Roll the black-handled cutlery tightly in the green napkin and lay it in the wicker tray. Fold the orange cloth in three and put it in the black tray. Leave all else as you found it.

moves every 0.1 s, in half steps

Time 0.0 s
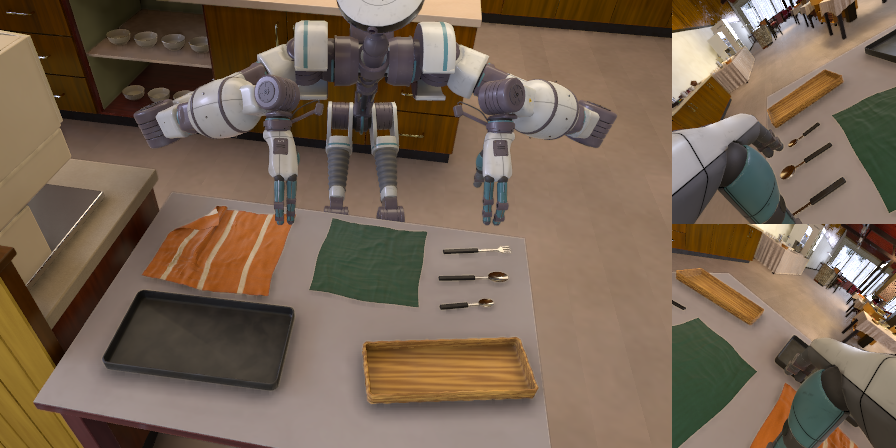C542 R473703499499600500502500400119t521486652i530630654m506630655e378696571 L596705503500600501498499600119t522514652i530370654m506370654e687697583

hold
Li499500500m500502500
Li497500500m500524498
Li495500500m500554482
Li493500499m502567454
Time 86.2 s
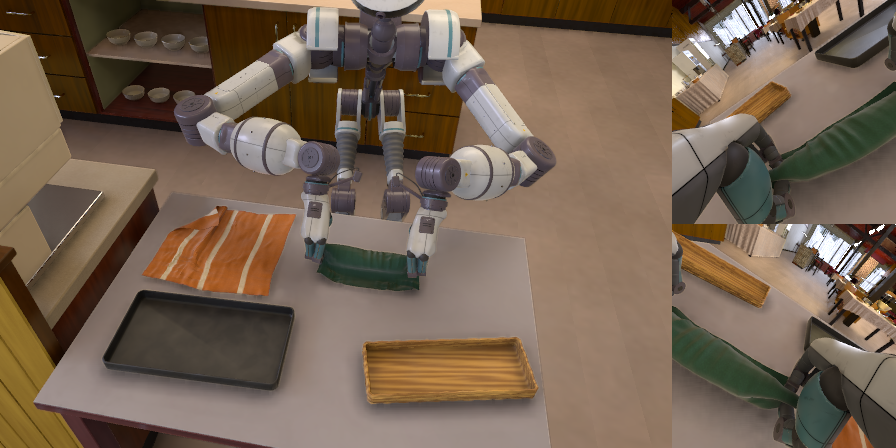C542 R492740485500600500482500402000t524545633i528565635m509554581e404698579 L553740474500600500518500598000t524455634i528435636m509445580e645720568

Rm500501497 Lm500499498
R502492500 L500492500
R506480499m500501499 L500482500
R508474498 L500474500
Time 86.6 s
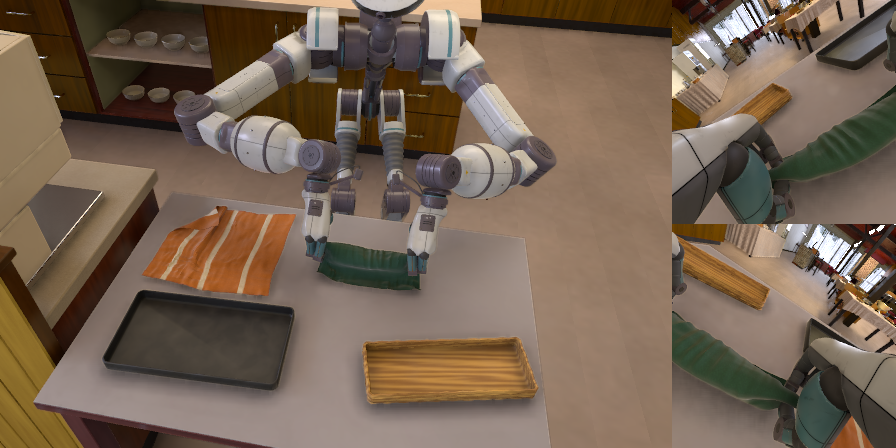C542 R493737485500600500482500402000t524545633i528565635m509556579e404697579 L553738474500600500518500598000t524455634i528435636m509445579e645719567

R504474499 L500476500
R502466500 L500468500
R500452500 L502452500e501472489
R507446494500498500500 L510444498
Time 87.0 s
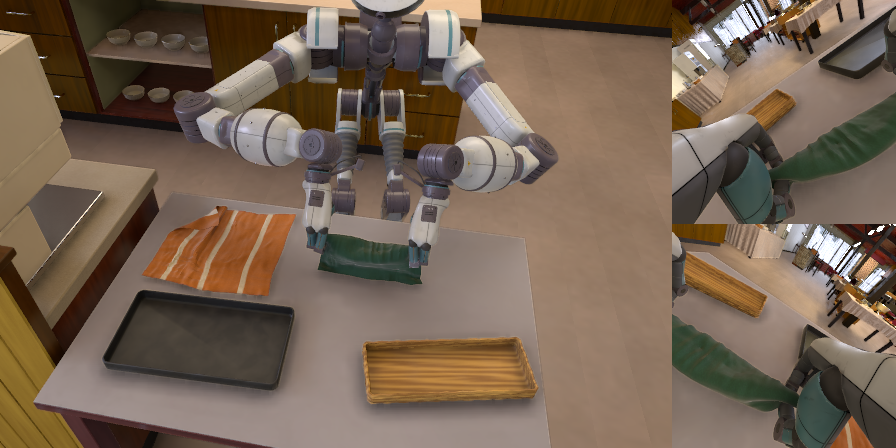C542 R493729485500600500482500402000t524545633i528565635m509556579e405694578 L553729474500600500518500598000t524455634i528435636m509445579e645716565

R518448483500496500500 L519448493500496500500
R537462466500490500500 L537462485500490500500
R555476447500486500500 L556476478500486500500
R567486436500482500500 L569488473500482500500
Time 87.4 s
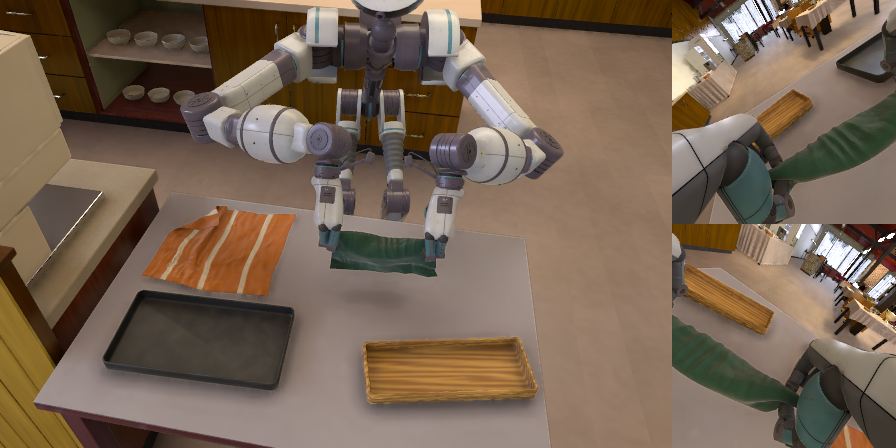C542 R502721476500600500490500400000t524545633i528565635m509556579e412690571 L563722470500600500510500599000t524455634i528435636m509445579e647711565

R574492432500480500500 L575490471500480500500e525486510
R572494433498482500500 L575492471500480500500e525484510
R569494436498482500500 L570492475500482498500
R555496447498486499500 L557496480500486498500
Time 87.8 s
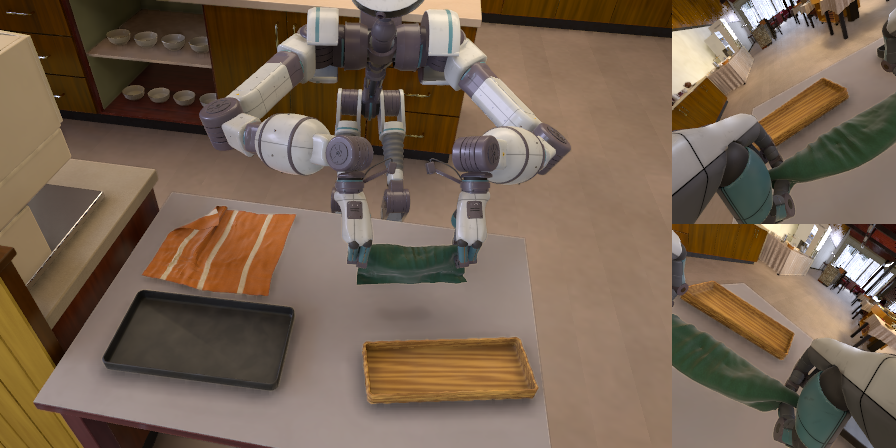C542 R517720462500600501504501400000t524545633i528565635m509556579e427689561 L578720465500600500496500600000t524455634i528435636m509445579e652708567

R538498464498490499500 L537498485500490500500
R520498481 L518498491
R506498492
hold
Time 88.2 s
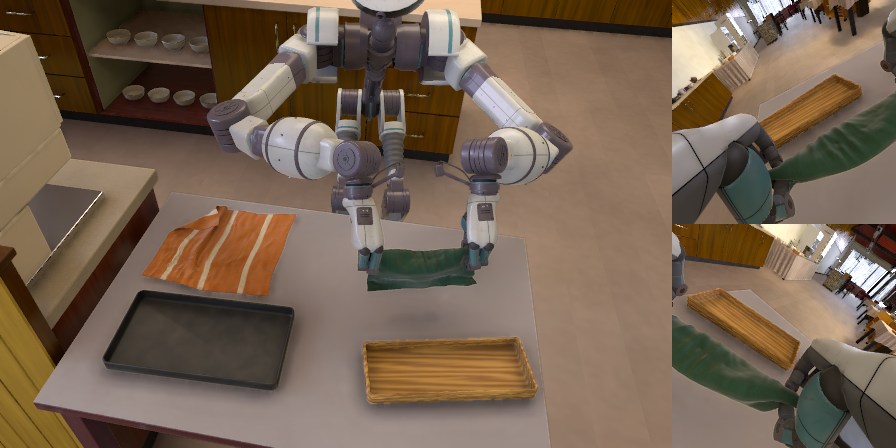C542 R521719458500600500507500400000t524545633i528565635m509556579e433688558 L582720463500600501493499600000t524455634i528435636m509445579e653708568

hold
hold
B503501500
B514505500
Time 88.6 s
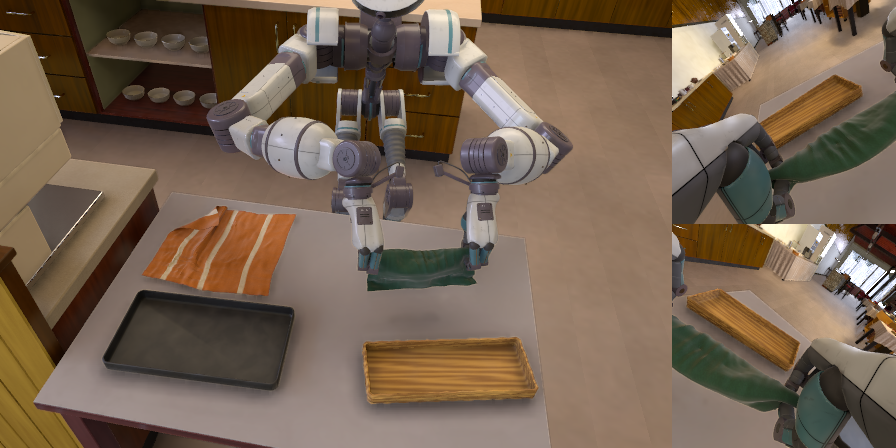C542 R521719458500600500507500400000t524545633i528565635m509556579e433688558 L582720462500600500493500600000t524455634i528435636m509445579e654708568

B529511499
L504508493 B541516499
B548518499
B548518499
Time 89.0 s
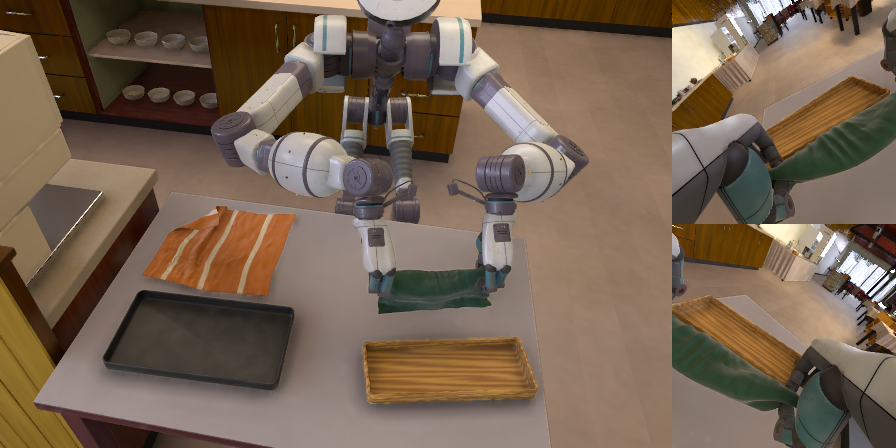C542 R528720439500600500507500400000t524545633i528565635m509556579e438688542 L589721444500600501493499600000t524455634i528435636m509445579e659708552

B540515499
B527510499
B511504500
hold
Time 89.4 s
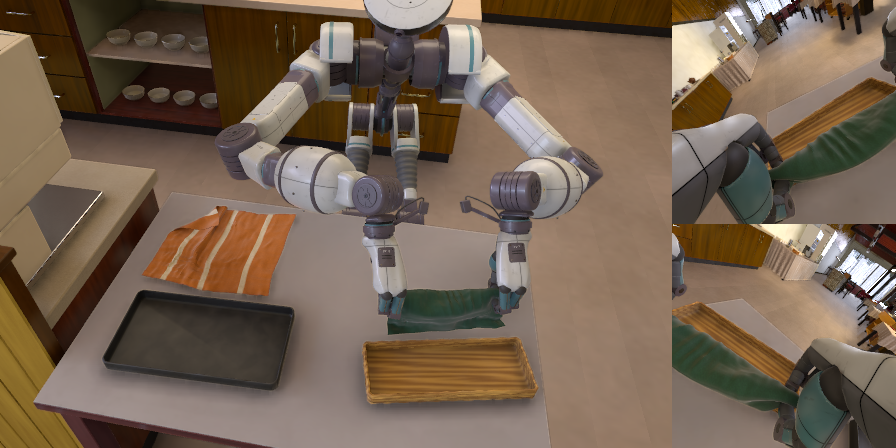C542 R531720429500600501506501400000t524545633i528565635m509556579e443688530 L592721433500600501493499600000t524455634i528435636m509445579e664708539

hold
R499496504
hold
hold
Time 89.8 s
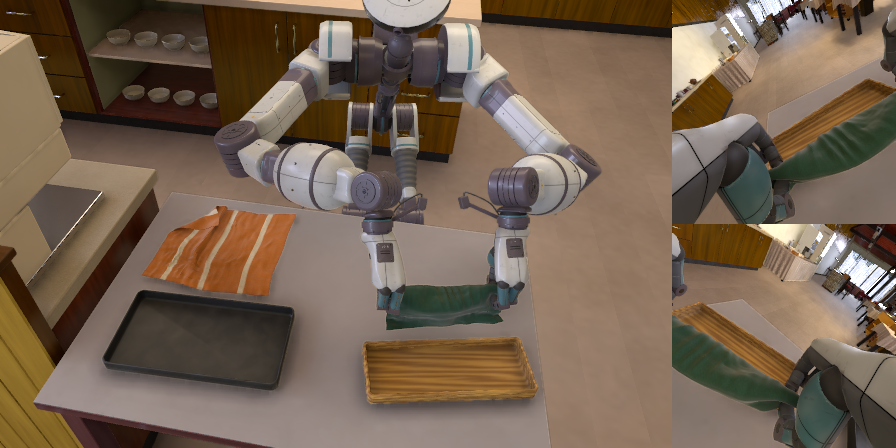C542 R531720431500600500506500400000t524545633i528565635m509556579e443688531 L592720435500600500493500600000t524455634i528435636m509445579e664708540

hold
hold
hold
hold
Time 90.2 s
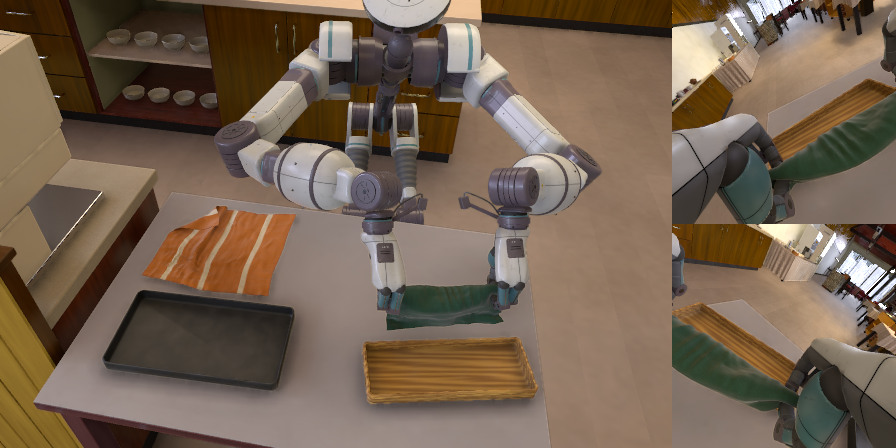C542 R531719431500600500506500400000t524545633i528565635m509556579e443688530 L592720435500600500493500600000t524455634i528435636m509445579e664708540

hold
R500506492 L502506491
R500514484 L503514481
R500526469 L506526466
